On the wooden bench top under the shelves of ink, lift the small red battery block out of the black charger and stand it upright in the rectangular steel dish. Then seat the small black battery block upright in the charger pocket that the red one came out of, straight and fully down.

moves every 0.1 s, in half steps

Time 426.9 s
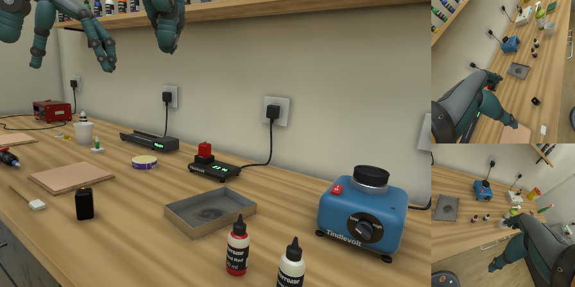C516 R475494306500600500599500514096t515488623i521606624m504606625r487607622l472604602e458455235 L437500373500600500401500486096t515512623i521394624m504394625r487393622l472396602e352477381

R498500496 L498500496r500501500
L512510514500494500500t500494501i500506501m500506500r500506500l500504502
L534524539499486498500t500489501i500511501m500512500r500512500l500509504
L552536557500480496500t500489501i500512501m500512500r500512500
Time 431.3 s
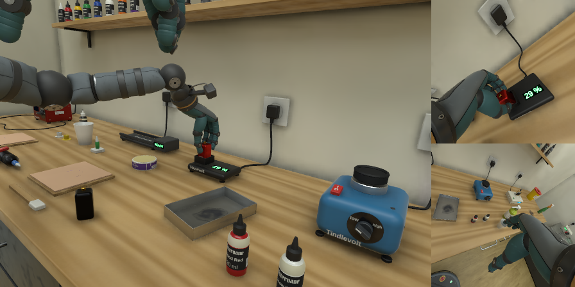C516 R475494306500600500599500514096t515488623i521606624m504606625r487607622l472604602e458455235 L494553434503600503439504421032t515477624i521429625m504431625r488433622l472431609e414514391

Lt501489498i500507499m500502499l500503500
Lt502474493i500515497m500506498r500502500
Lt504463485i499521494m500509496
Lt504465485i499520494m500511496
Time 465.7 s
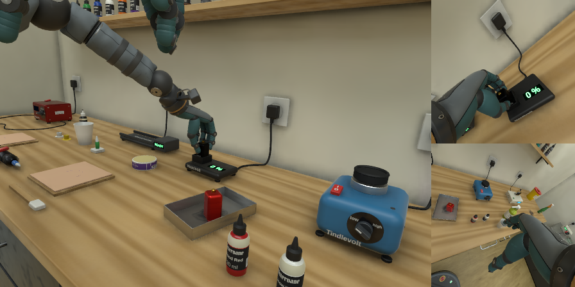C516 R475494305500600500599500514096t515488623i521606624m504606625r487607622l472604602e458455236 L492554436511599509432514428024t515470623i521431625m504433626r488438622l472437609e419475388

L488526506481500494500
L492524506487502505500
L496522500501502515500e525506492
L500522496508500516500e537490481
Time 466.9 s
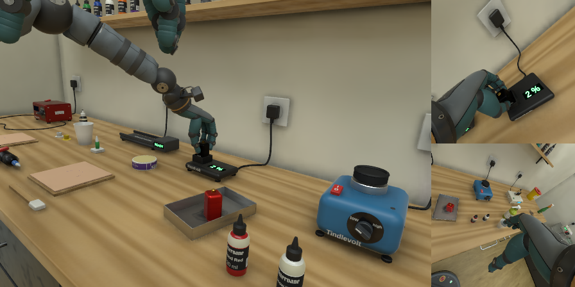C516 R475494306500600500599500514096t515488623i521606624m504606625r487607622l472604602e458455236 L492554436508600505431509428025t515471623i521431625m503432627r488438622l472437609e419477388

Lt500501500i500499500m500498500r500498500l500498500
Lt500501500i500498500r500497500l500497500
L495496494500500500500t500502500i500497500m500497500r500496500l500496500
Lt500509500i500491500m500493499r500488500l500488500
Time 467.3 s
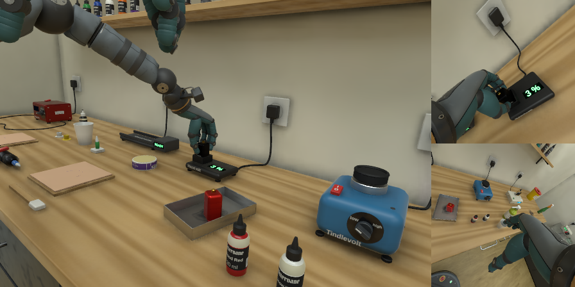C516 R475494306500600500599500514096t515488623i521606624m504606625r487607622l472604602e458455235 L492554436507600505431508428031t515474624i521428625m503429627r488434622l472433609e419476388

Lm501494498r500489500l500488500
L496498497t500506501i500496500m501497499
Li500501500l501497500
L495480496t500505501i500497500m500495500r500494500l501494500
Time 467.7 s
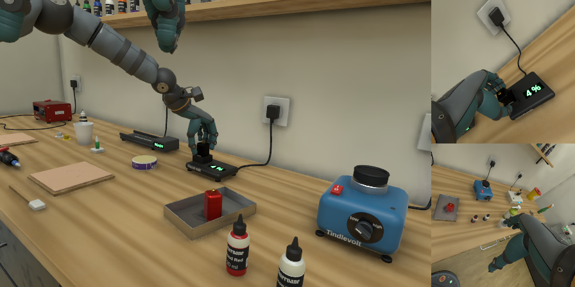C516 R475494306500600500599500514096t515488623i521606624m504606625r487607622l472604602e458455235 L492554437507600505431508428044t514482624i521422625m504424626r488424622l472422609e419476388

L497448495t501511500i500490500m500490500r500489500l500489500
L491426487t501513500i500488500m500487500r500487500l500488499
L480418474i500492500
L466424461t500505500
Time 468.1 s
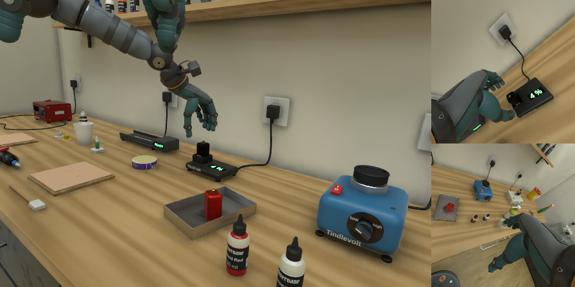C516 R475494306500600500599500514096t515488623i521606624m504606625r487607622l472604602e458455235 L489538433507600505431508428068t515494625i521411625m504411626r488411622l472409609e412469388

L455440449e451444487
L455458447l500499500
L462468457
L474480471
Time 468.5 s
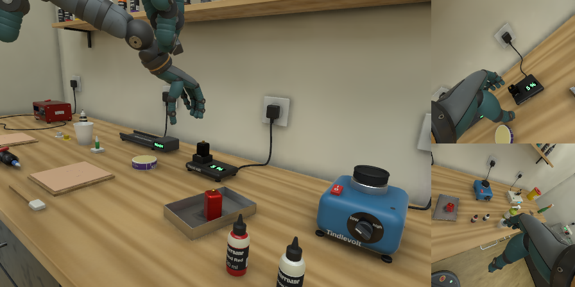C516 R475494306500600500599500514096t515488623i521606624m504606625r487607622l472604602e458455235 L481529424507600505431509428070t515496625i521411625m504411626r488411622l472408608e401458385

L488492486
hold
hold
hold
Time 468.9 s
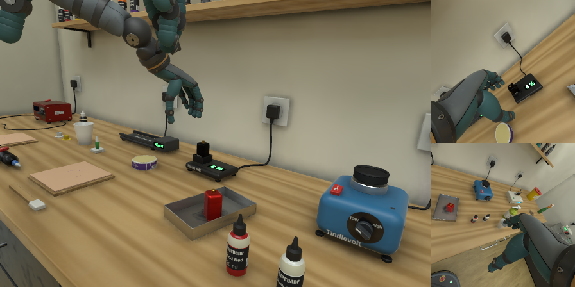C516 R475494306500600500599500514096t515488623i521606624m504606625r487607622l472604602e458455235 L480529423507600505431508428070t515496625i521411625m504411626r488411622l472408608e400457385

hold
hold
hold
hold
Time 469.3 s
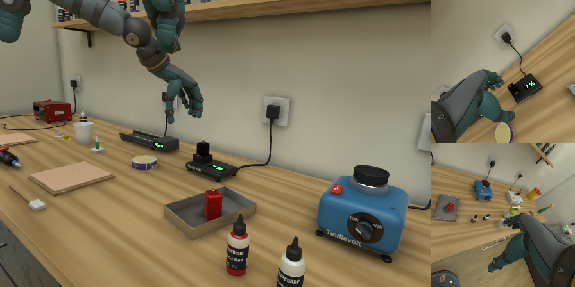C516 R475494306500600500599500514096t515488623i521606624m504606625r487607622l472604602e458455235 L480529423507600505431508428070t515496625i521411625m504411626r488411622l472408608e400457385

hold
hold
hold
hold
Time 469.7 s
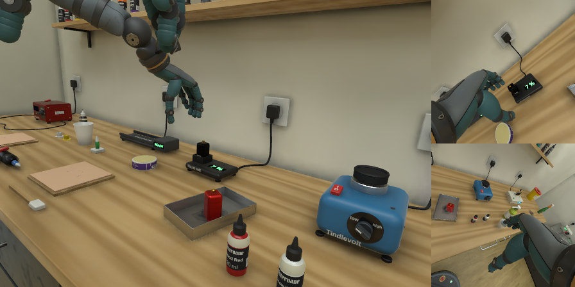C516 R475494306500600500599500514096t515488623i521606624m504606625r487607622l472604602e458455235 L480529423507600505431508428070t515496625i521411625m504411626r488411622l472408608e400457385

hold
hold
hold
hold
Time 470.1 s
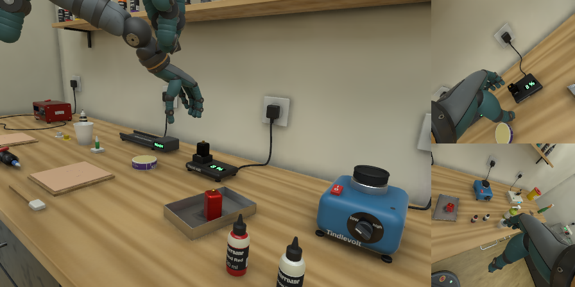C516 R475494306500600500599500514096t515488623i521606624m504606625r487607622l472604602e458455235 L480529423507600505431508428070t515496625i521411625m504411626r488411622l472408608e400457385

done
